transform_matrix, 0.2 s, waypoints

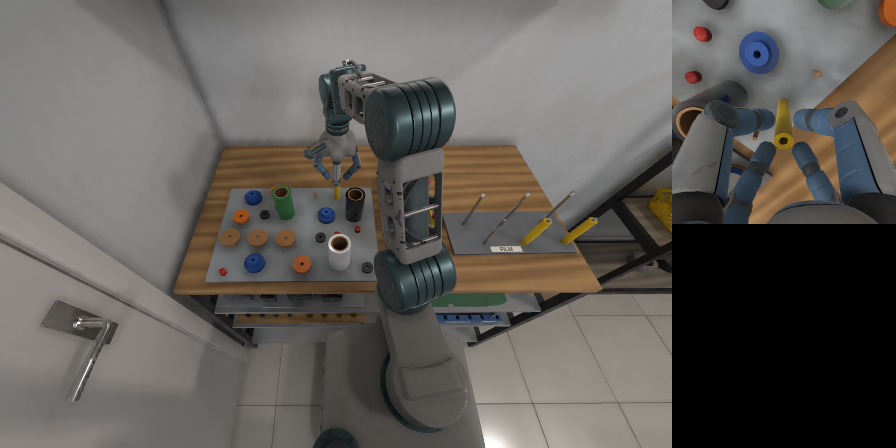R 594 182 115, 0 0 -100, 100 0 0, 34, tips 0 -27 157, 27 0 158, 0 27 157, -26 0 158. Base. Head 2 55. Camera 13 166 687, 57 2 -82, 3 -100 0
matrix: -0.003 1.000 -0.001 0.594 1.000 0.003 0.001 0.182 0.001 -0.001 -1.000 0.115; gripper: 0.034; thumb: 0.000 -0.027 0.157; index: 0.027 0.000 0.158; middle: 0.000 0.027 0.157; ring: -0.026 0.000 0.158
base: 0.000 0.000 0.000
head: 0.033 0.960

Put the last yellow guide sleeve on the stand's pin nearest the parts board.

matrix: -0.006 1.000 0.003 0.593 1.000 0.006 0.003 0.182 0.003 0.003 -1.000 0.087; gripper: 0.026; thumb: 0.000 -0.022 0.157; index: 0.022 0.000 0.158; middle: 0.000 0.022 0.157; ring: -0.022 0.000 0.158
